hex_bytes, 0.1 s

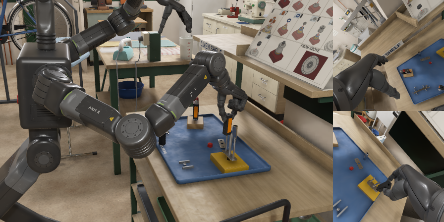R 206 440 1098, -1 100 1, 85 0 53, 7, tips 15 31 124, 15 62 125, 6 45 63, -10 43 56, -22 42 51. L 35 213 1437, 0 100 0, -96 0 -27, 96, tips 15 12 123, 21 -106 124, 4 -106 125, -13 -107 122, -28 -104 102. Base. Camera 638, 0 36 93, 100 -1 0

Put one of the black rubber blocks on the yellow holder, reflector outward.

7D484282680A8058CCFFF800800800800800800800800800800800800800800800800800800800800800000800800800800800800800800800800800800800800800800800800
